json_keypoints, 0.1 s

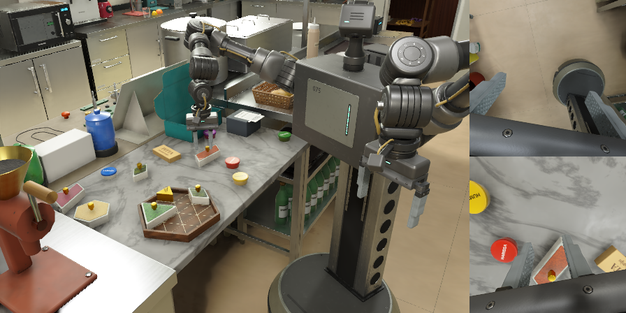R 407 -338 115, 1 0 -100, 89 -46 0, 40. L 420 441 313, 0 0 -100, 0 -100 0, 110. Base. Camera 1021 830 789, -47 -74 -48, -84 55 -2
{"right": {"points": [406.2, -338.5, 234.7, 380.2, -324.4, 114.6, 433.5, -351.7, 114.8]}, "left": {"points": [420.0, 440.7, 432.9, 419.9, 375.6, 313.0, 419.9, 505.6, 312.8]}, "base": [0.0, 0.0, 0.000]}

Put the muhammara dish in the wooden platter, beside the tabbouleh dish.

{"right": {"points": [373.4, -383.7, 236.4, 346.9, -371.5, 116.2, 401.6, -395.8, 116.5]}, "left": {"points": [419.9, 440.6, 432.9, 419.9, 375.7, 312.9, 419.9, 505.7, 312.9]}, "base": [-0.2, 0.0, 0.000]}
